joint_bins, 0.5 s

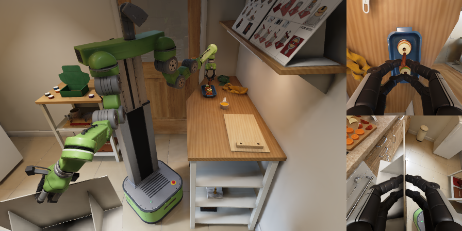R joints 37 15 89 11 77 142 -88, 363 -623 1124, -44 -53 -72, -87 45 20, 0, tips 18 -5 145, 18 8 146, -18 8 146, -18 -5 146. L joints 95 31 67 7 50 -134 -5, 31 745 1008, 0 0 -100, -76 -65 0, 5, tips 19 9 146, 18 -12 147, -18 -5 145, -18 5 145. Torso joints 711. Base. Camera 947 -553 1662, -62 56 -55, 70 72 -5

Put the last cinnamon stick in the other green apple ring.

128 128 128 128 128 128 128 0 128 128 128 128 128 128 128 128 128 128 128 128 128 105 144 136 130 133 124 0 128 128 128 128 128 128 128 128 128 128 128 128 128 128 128 128
